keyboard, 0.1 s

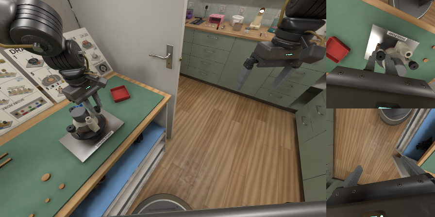R 296 236 313, 0 100 0, -100 0 -6, 110. L -267 358 331, 0 100 0, -43 0 -90, 25. Camera 1361, 0 74 67, 100 0 0

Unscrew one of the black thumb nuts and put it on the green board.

L> q13 x6
